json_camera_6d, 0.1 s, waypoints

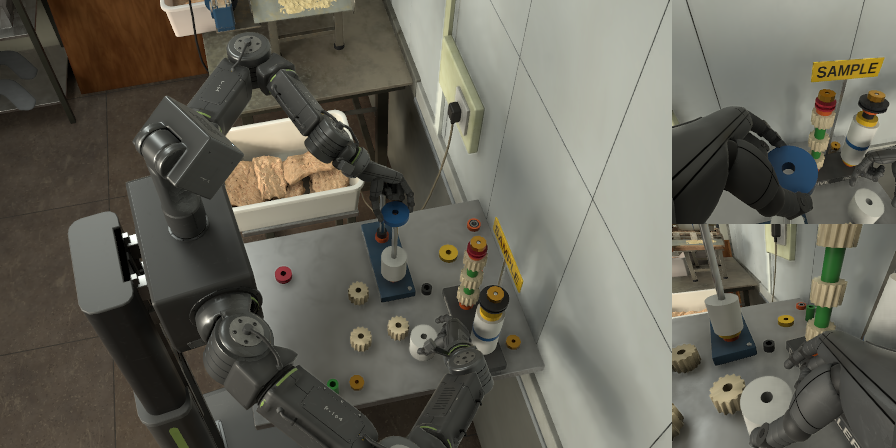R 197 231 1549, -51 20 84, 51 -71 49, 47, tips 13 -1 104, 13 79 105, 5 37 62, -8 34 55, -18 32 50. L 120 -24 1504, 24 93 27, -94 29 -16, 34, tips 12 -7 104, 13 -70 105, 5 -37 53, -8 -36 47, -18 -35 42. Base. Camera 1476, -4 -59 -81
{"right": {"position": [0.197, 0.231, 1.549], "rotation": [-0.690, -0.677, -0.256, 0.514, -0.707, 0.485], "gripper": 0.047, "thumb": [0.013, -0.001, 0.104], "index": [0.013, 0.079, 0.105], "middle": [0.005, 0.037, 0.062], "ring": [-0.008, 0.034, 0.055], "little": [-0.018, 0.032, 0.050]}, "left": {"position": [0.120, -0.024, 1.504], "rotation": [0.225, 0.211, -0.951, -0.943, 0.292, -0.158], "gripper": 0.034, "thumb": [0.012, -0.007, 0.104], "index": [0.013, -0.070, 0.105], "middle": [0.005, -0.037, 0.053], "ring": [-0.008, -0.036, 0.047], "little": [-0.018, -0.035, 0.042]}, "base": [0.000, 0.000, 0.000]}

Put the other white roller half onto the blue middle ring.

{"right": {"position": [0.193, 0.232, 1.554], "rotation": [-0.689, -0.674, -0.264, 0.512, -0.712, 0.481], "gripper": 0.046, "thumb": [0.013, -0.001, 0.104], "index": [0.013, 0.079, 0.105], "middle": [0.005, 0.037, 0.062], "ring": [-0.008, 0.034, 0.055], "little": [-0.018, 0.032, 0.050]}, "left": {"position": [0.120, -0.024, 1.506], "rotation": [0.226, 0.212, -0.951, -0.943, 0.292, -0.159], "gripper": 0.018, "thumb": [0.013, -0.024, 0.103], "index": [0.014, -0.054, 0.103], "middle": [0.005, -0.037, 0.053], "ring": [-0.008, -0.036, 0.046], "little": [-0.018, -0.034, 0.043]}, "base": [0.000, 0.000, 0.001]}
